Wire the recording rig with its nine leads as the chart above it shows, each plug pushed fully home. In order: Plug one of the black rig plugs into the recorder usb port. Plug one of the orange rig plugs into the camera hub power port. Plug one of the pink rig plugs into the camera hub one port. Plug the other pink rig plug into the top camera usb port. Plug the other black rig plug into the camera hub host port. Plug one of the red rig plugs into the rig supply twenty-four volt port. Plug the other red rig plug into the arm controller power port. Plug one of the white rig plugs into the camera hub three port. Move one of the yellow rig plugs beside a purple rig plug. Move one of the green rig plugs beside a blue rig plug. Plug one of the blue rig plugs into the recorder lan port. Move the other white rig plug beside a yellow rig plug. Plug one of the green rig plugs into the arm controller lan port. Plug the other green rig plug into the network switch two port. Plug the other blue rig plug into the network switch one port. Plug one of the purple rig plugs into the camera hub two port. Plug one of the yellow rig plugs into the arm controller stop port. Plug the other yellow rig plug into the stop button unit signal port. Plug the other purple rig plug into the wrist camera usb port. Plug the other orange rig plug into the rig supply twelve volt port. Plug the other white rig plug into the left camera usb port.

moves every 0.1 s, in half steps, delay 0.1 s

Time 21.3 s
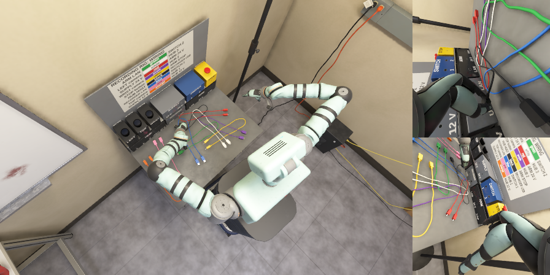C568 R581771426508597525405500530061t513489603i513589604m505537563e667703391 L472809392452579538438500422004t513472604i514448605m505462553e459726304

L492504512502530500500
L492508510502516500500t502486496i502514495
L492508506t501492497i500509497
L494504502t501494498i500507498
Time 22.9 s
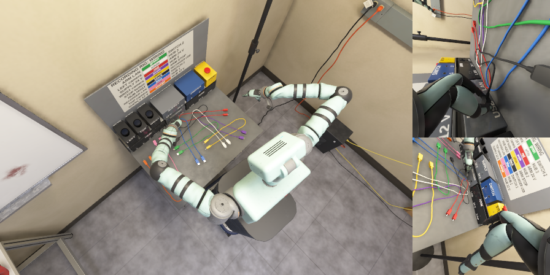C568 R581771426508597525405500530061t513489603i513589604m505537563e667703391 L465811400461579547427505432005t514473604i513448605m505462553e461733306

Lt499491497i501509497
Lt499489497i502511497
Lt499488496i502513496
Lt500483494i503517493
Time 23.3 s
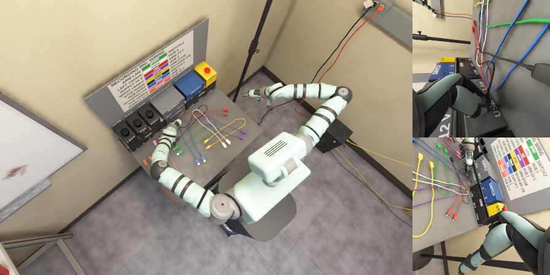C568 R581771426508597525405500530061t513489603i513589604m505537563e667703391 L465811400461579547427505432005t514473604i513448605m505462553e461733306

L492496500t501472487i505527486m500500501
L488496500t503466482i507533480
L484498502t503466481
L482500504i507533480
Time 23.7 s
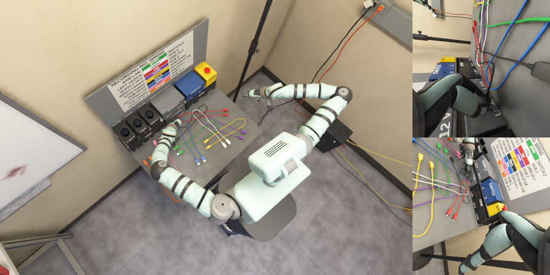C568 R581771426508597525405500530061t513489603i513589604m505537563e667703391 L464811401461579547427505432003t514472604i514449605m505462553e461733306

L480500506m500500499
L480500506t502467482
L482498506
L488500504t504467482
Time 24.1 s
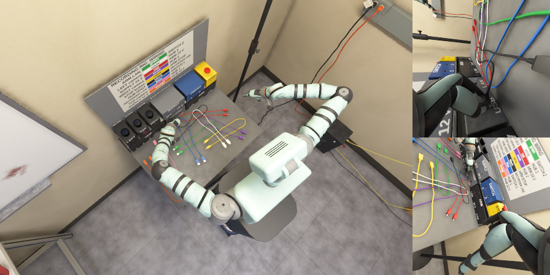C568 R581771426508597525405500530061t513489603i513589604m505537563e666703391 L463811402462580547427505432003t514471604i514448605m505462552e462734307

L496498498
L502496496
L502496496
hold
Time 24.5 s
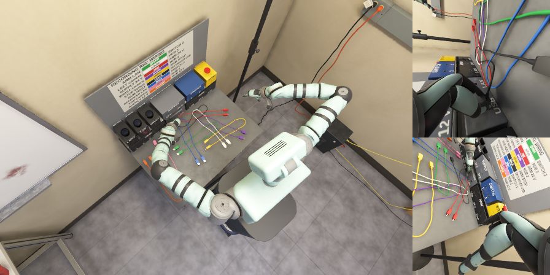C568 R581771426508597525405500530061t513489603i513589604m505537563e666703391 L463811401461579547427505432003t514471604i513448605m505462552e462733307

hold
Lt503474488i505527487
Lt501490497i502510497
Lt500501500i500499500
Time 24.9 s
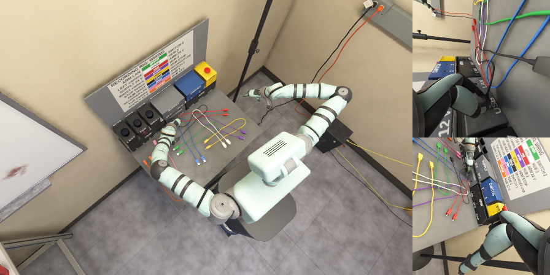C568 R581771426508597525405500530061t513489603i513589604m505537563e667703391 L463811401461579547427505432003t514471604i513448605m505462552e461733307

Lt500501500
Lt500501500i499499500
Lt500502500i500499500
Lt500504500i500497500
Li500497499
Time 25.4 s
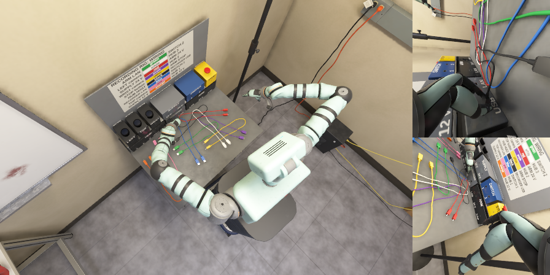C568 R581771426508597525405500530061t513489603i513589604m505537563e667703391 L463811401461579547427505432008t513474604i513445606m505462552e461733307

Lt500503500m500500501
Lt500502500i499500500m500501505
L502496496
L506488492m500500505
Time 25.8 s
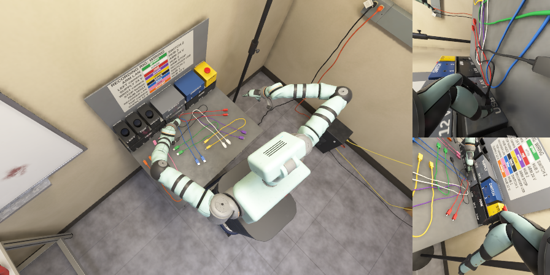C568 R581771426508597525405500530061t513489603i513589604m505537563e667703391 L464811401461579547427505432012t513478604i512443605m505463556e461733306

L508478484m500500502
L508472472m500500502
L506470458m500500502
L495474438498500500500
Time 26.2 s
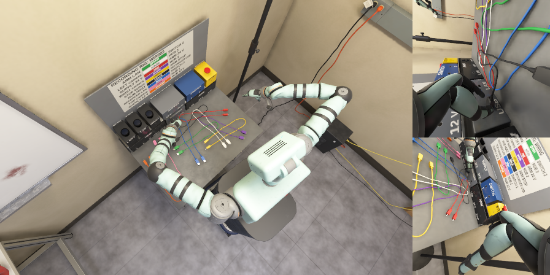C568 R581771426508597525405500530061t513489603i513589604m505537563e667703391 L465807397461579547427505432012t513478604i512443605m505464558e459729304

L483480422m500500502
L467488414498502498500m500500502
L453494413496502498500
L445498415496502500500m500500502
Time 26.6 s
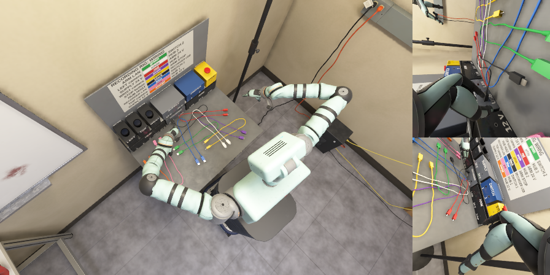C568 R581771426508597525405500530061t513489603i513589604m505537563e667703391 L460803380461580546427504432012t513478604i512443605m505464561e453724290

L441498417
L441498417496502500500
L441500417
L443502421
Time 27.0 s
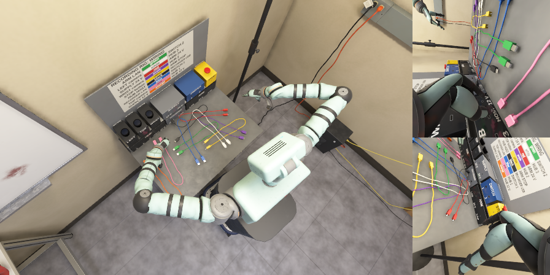C568 R581771426508597525405500530061t513489603i513589604m505537563e667703391 L447803362461581545426502433012t513478604i512443605m505464562e450721273

L447506427496500500500
L455510435
L465516444498502500500
L474516456
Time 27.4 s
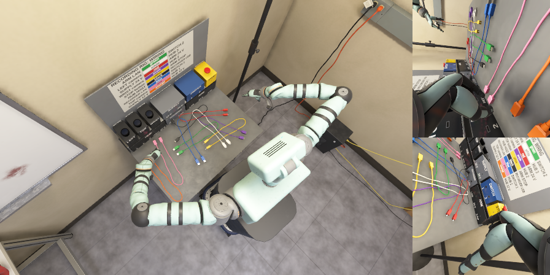C568 R581771426508597525405500530061t513489603i513589604m505537563e667703391 L436806346462581544425501433012t513478604i512443605m505464562e450722259

L482514468498500500500
L492506480
hold
hold
